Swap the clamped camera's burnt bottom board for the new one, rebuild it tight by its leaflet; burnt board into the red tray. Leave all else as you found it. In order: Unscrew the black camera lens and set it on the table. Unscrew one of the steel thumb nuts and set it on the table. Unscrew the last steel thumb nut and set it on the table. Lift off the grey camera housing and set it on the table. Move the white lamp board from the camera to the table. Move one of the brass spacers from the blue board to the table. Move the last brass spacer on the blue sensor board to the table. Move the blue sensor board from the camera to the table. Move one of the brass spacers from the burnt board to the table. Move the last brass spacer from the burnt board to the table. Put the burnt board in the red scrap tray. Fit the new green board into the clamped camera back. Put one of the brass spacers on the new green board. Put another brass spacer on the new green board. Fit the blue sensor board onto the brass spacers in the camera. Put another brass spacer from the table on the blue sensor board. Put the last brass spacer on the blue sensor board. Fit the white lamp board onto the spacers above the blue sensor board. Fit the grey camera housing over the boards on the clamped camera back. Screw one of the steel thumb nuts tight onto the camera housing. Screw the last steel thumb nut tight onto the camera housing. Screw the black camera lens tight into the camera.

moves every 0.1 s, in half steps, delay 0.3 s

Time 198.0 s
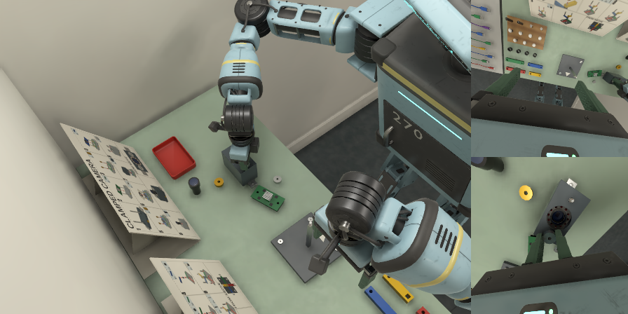C556 R483782429500600500490500599024e494705502 L531704325500600500442500581110e596682298

R502500501500390500500
R502500501500396500500e499492497
R502500501500422500500
R502500501500450500500
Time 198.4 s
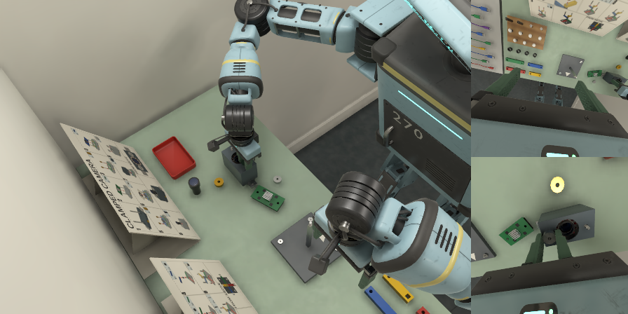C556 R483782429500600500420500561024e494705502 L531704325500600500442500581110e596682298

R502500501500476500500
hold
hold
R502500501500500500512
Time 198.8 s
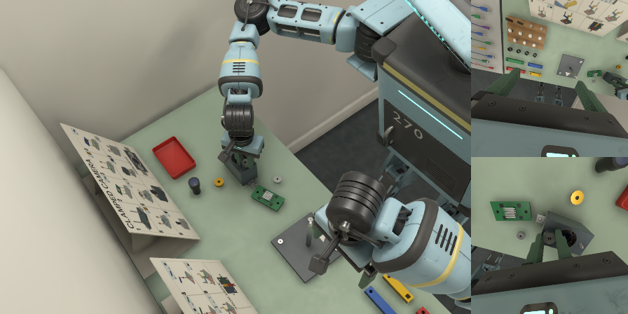C556 R483782429500600500405501532024e494703502 L531704325500600500442500581110e596682298

hold
hold
hold
R500500500500506500500
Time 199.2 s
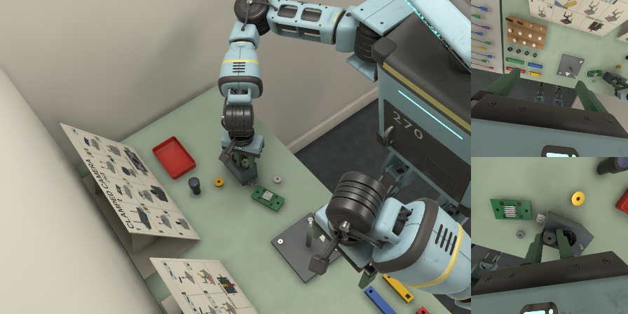C556 R483782429501600500405501532036e494704502 L531704325500600500442500581110e596682298

R500500500500526500500
R500500500500550500500
R500500500500578500500
R500500500500598500500
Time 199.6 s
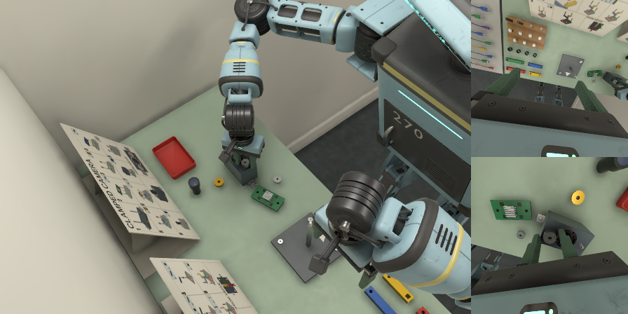C556 R483782429500600500408501540036e494704502 L531704325500600500442500581110e596682298

R500500500500606500500e499498497
R500500500500608500500
R499500497500608500500
R500500500501610498500
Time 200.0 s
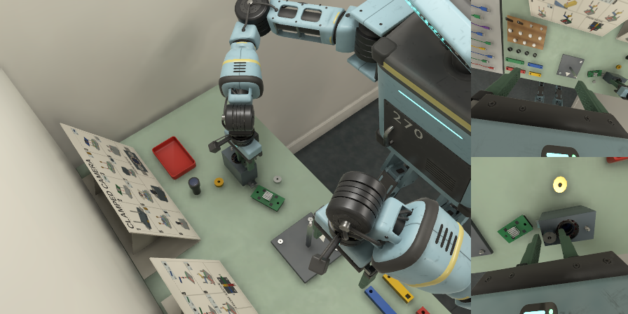C556 R483782430500600500455500589036e494704503 L531704325500600500442500581110e596682298

R500500500500608500500e500500500
R499500502500608500500
R500500500500608500500
R500502500501604498500
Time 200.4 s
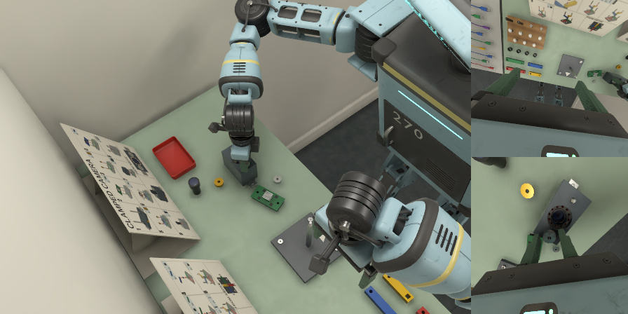C556 R483782429500600500536500593036e494705503 L531704325500600500442500581110e596682298

R500500500500578500500
R500500500500548500500e500496500
R500498500500522500500
hold
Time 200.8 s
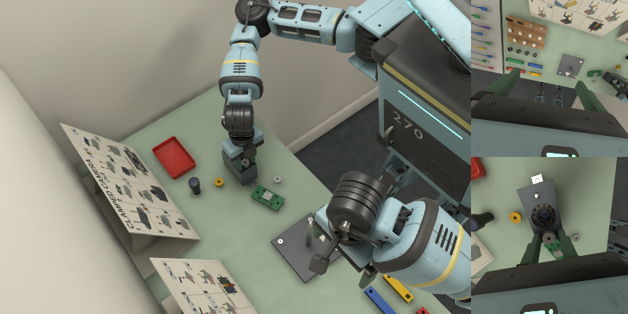C556 R483782429500600500589500546036e495706503 L531704325500600500442500581110e596682298

R502502501500502500500
R500502500500500500476
hold
hold
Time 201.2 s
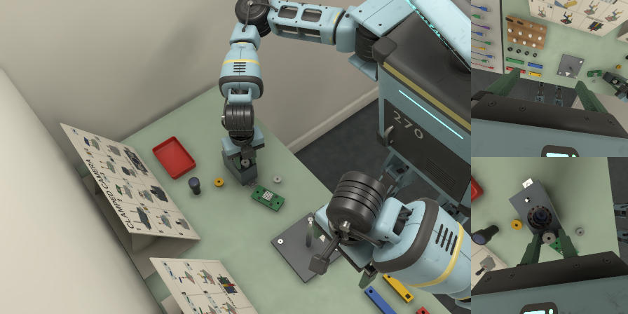C556 R483782429500600500593500536036e495705503 L531704325500600500442500581110e596682298

hold
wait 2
R502500501500474500500
R502500501500446500500
R502500501500422500500
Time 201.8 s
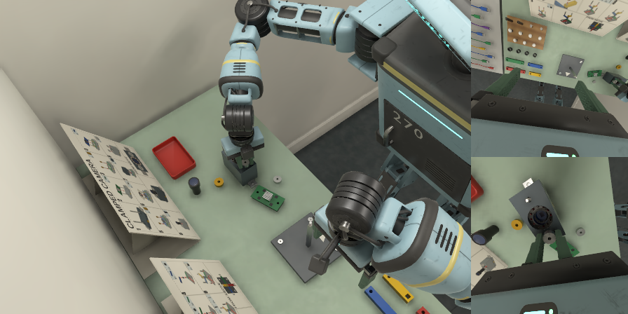C556 R483782429500600500593500536023e495706503 L531704325500600500442500581110e596682298

R502500501500400500500
R502500501500392500500e498492499
R502500501500390500500
R502500501500390500500
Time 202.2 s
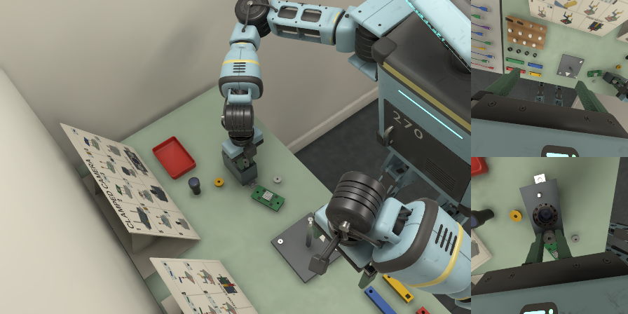C556 R483782429500600500559500581023e495706503 L531704325500600500442500581110e596682298

R502500501500390500500
R502500501500392500500e499494497
R502500501500392500500
R502500501500390500500
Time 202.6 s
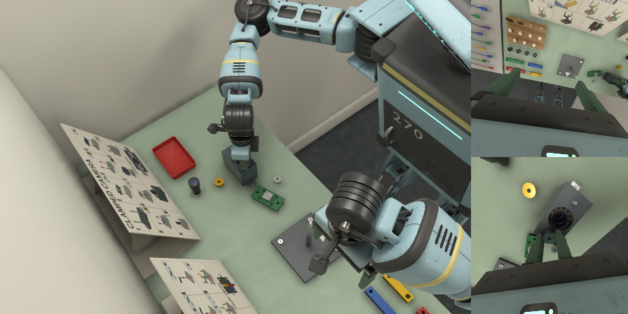C556 R483782429501600500480500598023e494705503 L531704325500600500442500581110e596682298

R502498501499394502500
R502496501499422502500
R502494501500452500500e499490497
R502496501501476498500
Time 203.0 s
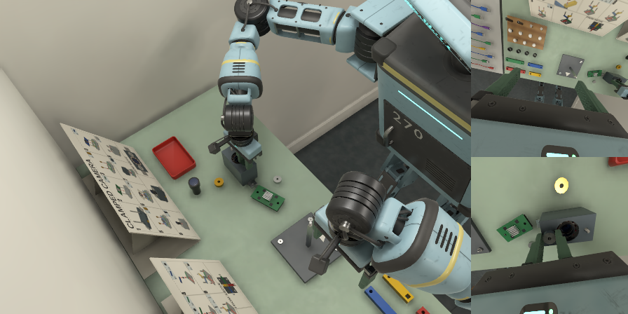C556 R483782429500600500420500560023e494704502 L531704325500600500442500581110e596682298

hold
hold
R502486501
R503470499500508500500
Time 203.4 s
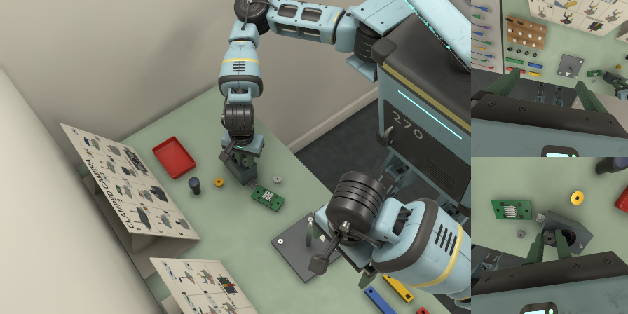C556 R483781429501600500405501532023e494703502 L531704325500600500442500581110e596682298

R503442491500538500500
R505418479500572500500
R510416459500590500500
R516424438500596500500e478470448
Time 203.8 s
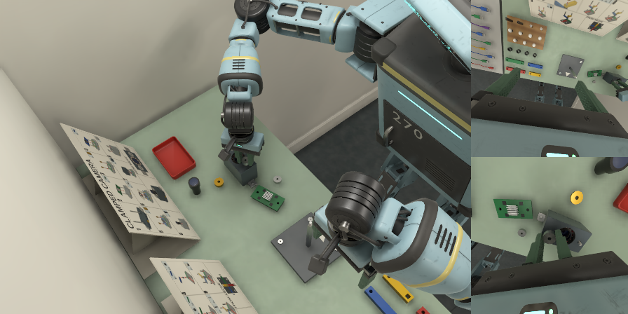C556 R483776429501600500408501538023e494701503 L531704325500600500442500581110e596682298

R519448422501594498500e473474427
R522468412501592498500e474482412
R522504412500594500500e478498412
R522540414500598500500e482512413
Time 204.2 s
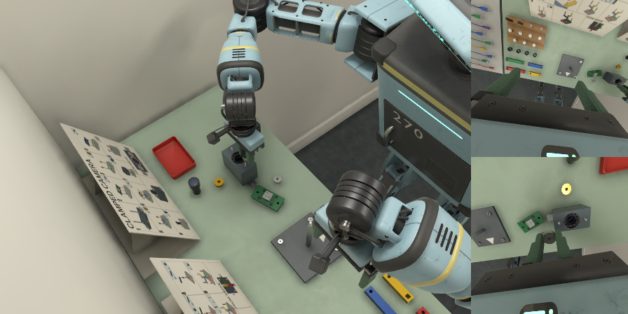C556 R486758416500600500460500592023e490695493 L531704325500600500442500581110e596682298

R519574428500602500500e487530421
R512590447500602500500e495542441
R508598465498600499500e500550458
R505606479497600501500e502554469
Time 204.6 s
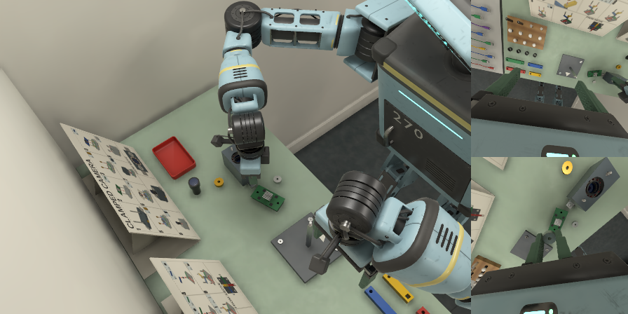C556 R491766398500600501533499594023e486698473 L531704325501600500442500581110e596682298

R502608488499598502500e504558476
R500598494500592500500e507554481
R501576498498562499500
R500550500497526501500
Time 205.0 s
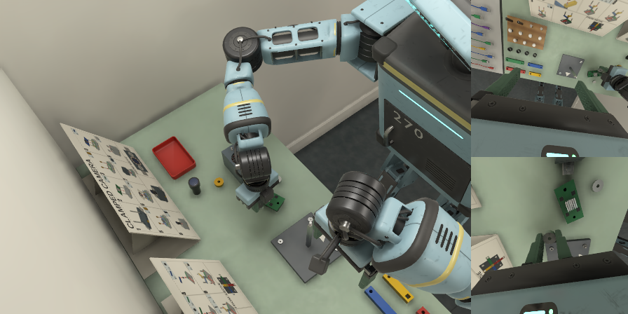C556 R493788392500600501589499546023e487710465 L531704325500600500442500581110e596682298

R498530499
R500518500
R500510500
hold
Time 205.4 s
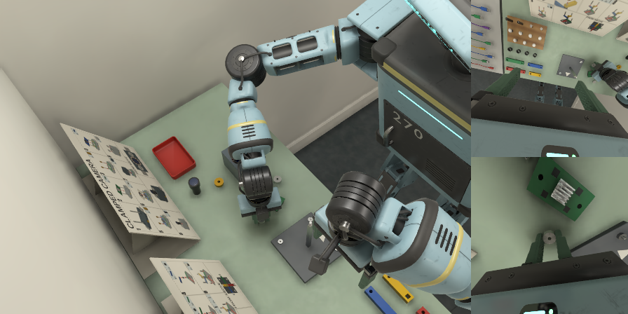C556 R493800391500600500598500519023e488717463 L531704325500600500442500581110e596682298

hold
R500502500500500500512
hold
R500500500
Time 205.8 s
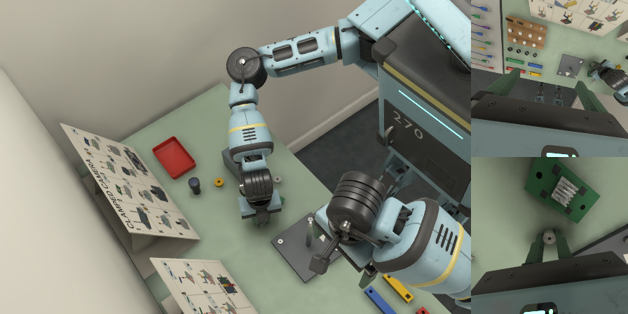C556 R493802391500600500598500519023e488717463 L532704325500600500442500581110e596682298

hold
hold
hold
R500482500
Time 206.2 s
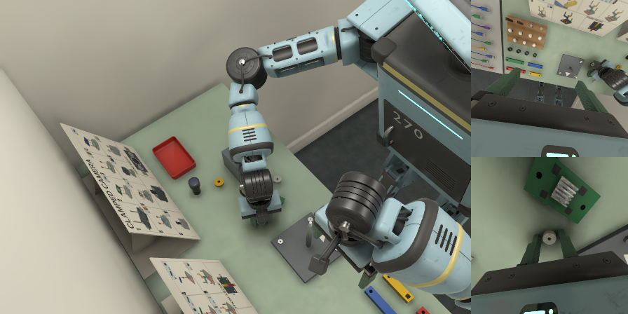C556 R493802391500600500598500519035e488717463 L531704325500600500442500581110e596682298

R499462504500498500500
R494444517500492500500
R491436533500486500536
R483438553503480499500
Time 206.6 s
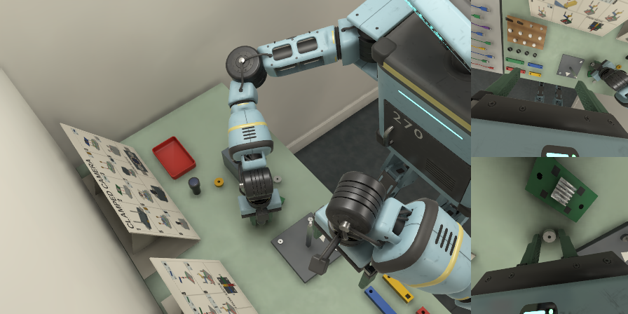C556 R492797392500600499598500520035e488715464 L531704325500600500442500581110e596682298

R475446570503478499500e501460570
R475454578500478500500
R473462584500480500500
R471470587500480500500
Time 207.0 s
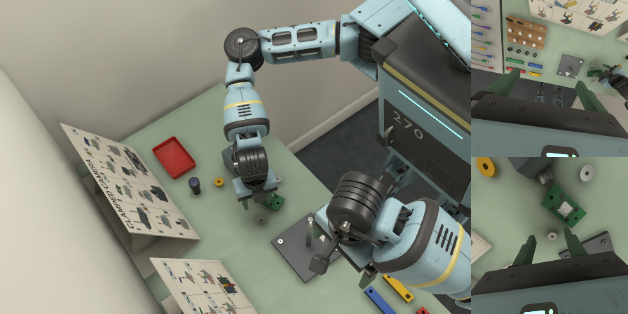C556 R488783405500600500594500535071e487707477 L531704325500600500442500581110e596682298

R471476589500478500500
R471484587502478501500
R471490581502480501500
R477504564500484500500
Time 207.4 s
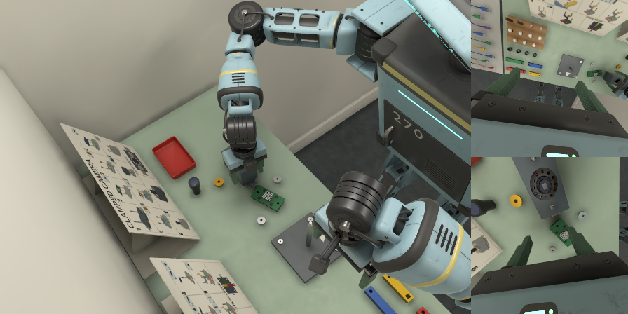C556 R483777422500600499588500548071e492703496 L531704325500600500442500581110e596682298

R485520543500490500500
R493536521503494499500e504502508
R498546506
R500548500
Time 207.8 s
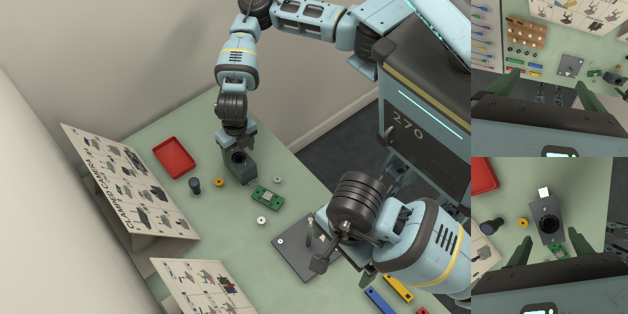C556 R478778436500600499581500558071e497703508 L532704326500600500442500581110e596682298

R500542500
R500528500
R500518500
hold
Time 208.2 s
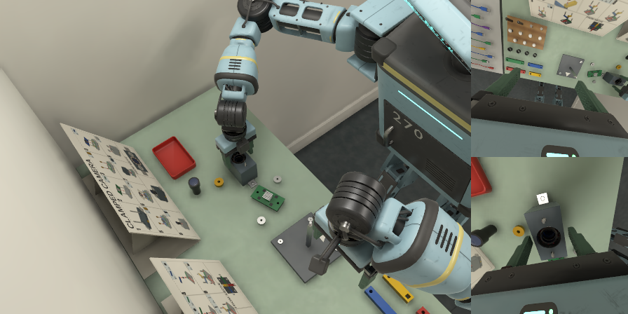C556 R478788437501600501580499559071e496705506 L531704325500600500442500581110e596682298

hold
R500500500500500500473
hold
hold
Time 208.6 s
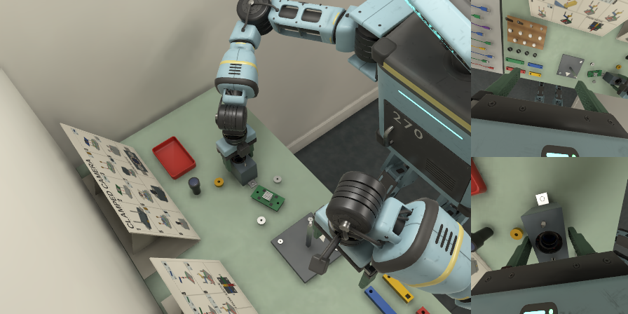C556 R478790437501600500580499559071e496706506 L531704325500600500442500581110e596682298

hold
hold
hold
R500484500
R500466500
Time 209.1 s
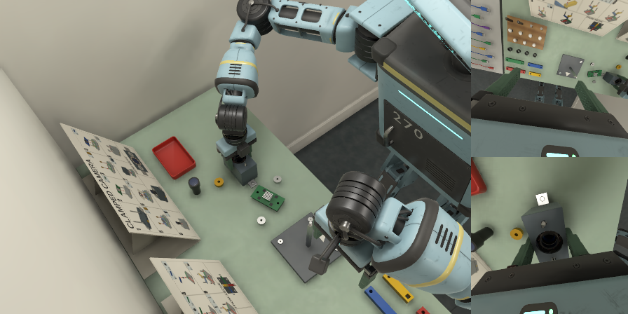C556 R478790437501600501580499559058e496706505 L531704325500600500442500581110e596682298

R500444500
R500430500
R502426501
R502424501500500500500
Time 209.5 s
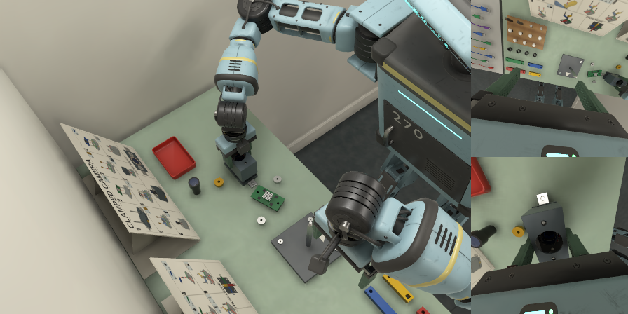C556 R477781437501600500581499559058e497704507 L531704325500600500442500581110e596682298

R501416504e508472513
R500406513
R501400526
R503402539
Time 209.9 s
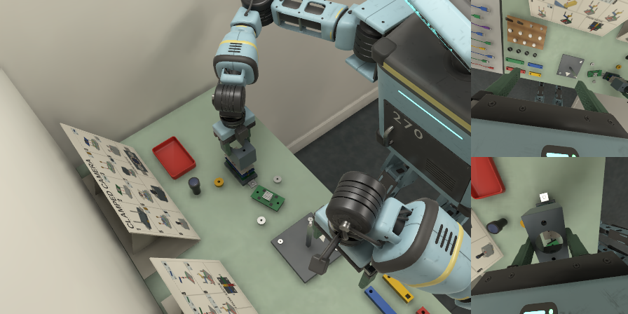C556 R478763437500600500580500559058e499699510 L531704325500600500442500581110e596682298

R504416554
R504434567
R502474573
R503516571
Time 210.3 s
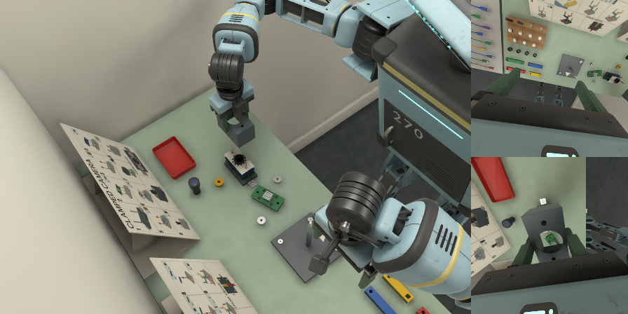C556 R478745445500600500581500559058e504696518 L531704325500600500442500581110e596682298

R502558560
R501584545
R501598532
R500604523
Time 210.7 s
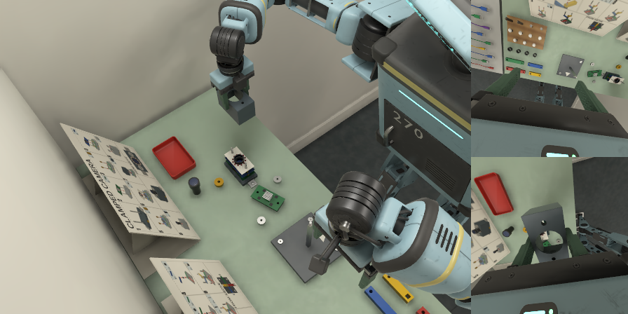C556 R479747460501600500581500559058e514698529 L531704325500600500442500581110e596682298

R499606515
R499604508
R501600504
R501592503
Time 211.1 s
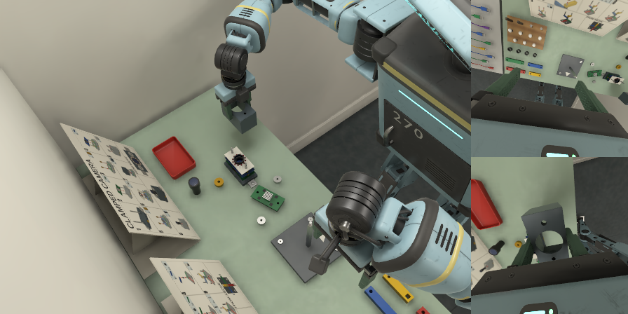C556 R479770466501600500581499559058e517701531 L531704325500600500442500581110e596682298

R499568502
R500540500
R500524500
R501512498
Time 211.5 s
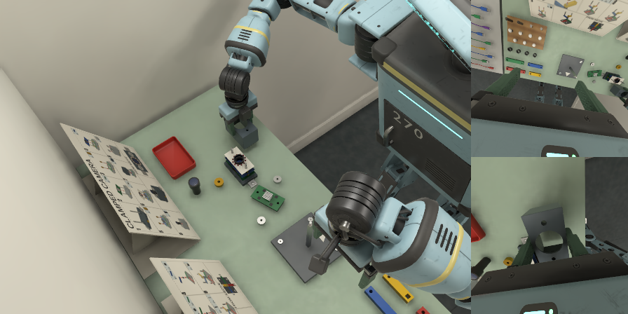C556 R479791467501600500581499559058e513703528 L531704325500600500442500581110e596682298

R500504500
R500502500
hold
hold
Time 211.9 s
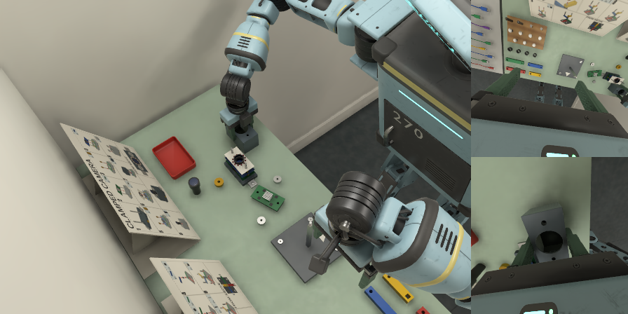C556 R479793467501600500581499559058e512704527 L532704325500600500442500581110e596682298

R500502500500500500514
R500500500
hold
hold
hold
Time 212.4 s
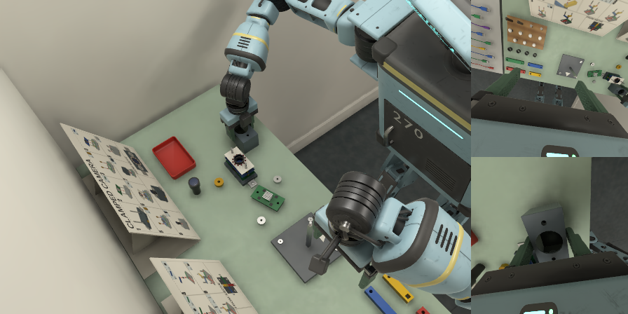C556 R479794467501600501581499559072e512704527 L531704325500600500442500581110e596682298

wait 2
R500492500
R500480500
R500464500
R501448498500500500472
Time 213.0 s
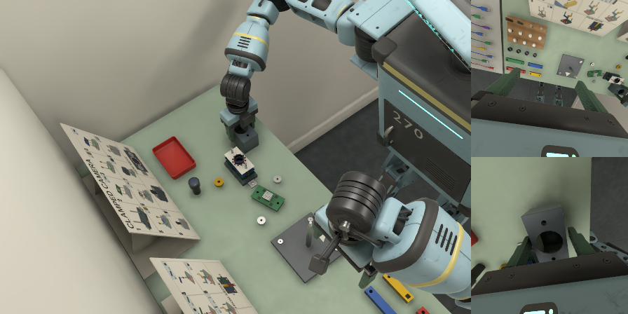C556 R479793467501600501581499559072e512704527 L531704325500600500442500581110e596682298

R500436483
R498432463
R497442435
R496460416
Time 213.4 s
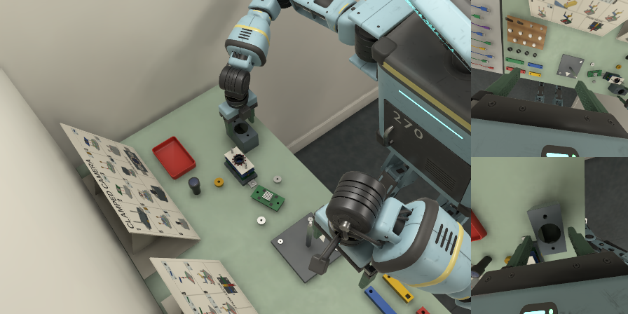C556 R479782465500600500581500559056e514702529 L532704325500600500442500581110e596682298

R495480405500500500500
R497500406
R498522427e456508438
R498540453e471506456
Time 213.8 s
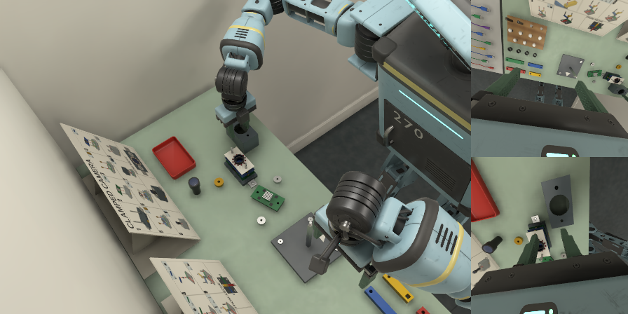C556 R478773448500600501581499559044e505703519 L531704325500600500442500581110e596682298

R498550476
R498552493
R500540500
R499520502
